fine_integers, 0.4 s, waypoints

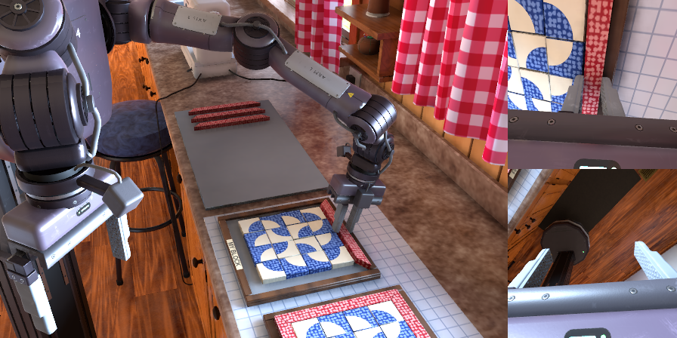R 468 -336 361, 0 0 -100, 0 -100 0, 110. L 586 276 40, -18 -16 -97, 72 65 -24, 22. Base. Camera 826 -625 762, -39 76 -53, 90 44 -2
46815,-33630,36052,-31405,-4,31,11000,58585,27615,3960,-12353,-27586,3426,2238,0,0,0

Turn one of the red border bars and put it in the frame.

46844,-33704,36023,-31406,-1,16,11000,58568,27605,3604,-12479,-27519,3398,4038,-12,8,-3
